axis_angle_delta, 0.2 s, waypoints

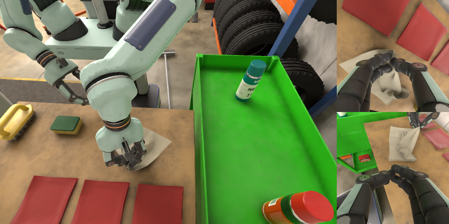R 479 91 878, 30 64 -71, 91 -42 0, 0, tips 0 -5 173, 15 5 177, -15 5 177. L 704 282 862, 16 -8 -98, 57 -81 15, 0, tips 0 3 176, 15 -11 180, -15 -15 174. Camera 872 433 1345, -60 -6 -80, -8 100 -2

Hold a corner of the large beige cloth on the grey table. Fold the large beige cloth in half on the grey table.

right position: 3.2 2.1 -0.5; thumb: 0.0 -0.4 0.1; index: 0.0 0.3 0.1; middle: 0.0 0.3 0.1
left position: 0.0 0.0 0.0; thumb: 0.0 -2.6 -1.6; index: 0.0 3.0 -1.4; middle: 0.0 0.5 -0.1
